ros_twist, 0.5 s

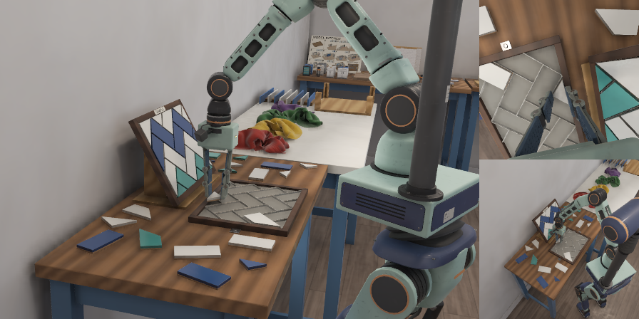R 459 189 50, 0 1 -100, 88 48 0, 30. Base. Camera -536 1175 554, 65 -70 -29, -72 -69 4

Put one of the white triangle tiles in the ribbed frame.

twist: {linear: {x: 0.000, y: 0.000, z: -0.020}, angular: {x: 0.00, y: 0.00, z: 0.00}}
gripper: {position: 0.045}
cmd_vel: {linear: {x: 0.000, y: 0.000}, angular: {z: 0.000}}
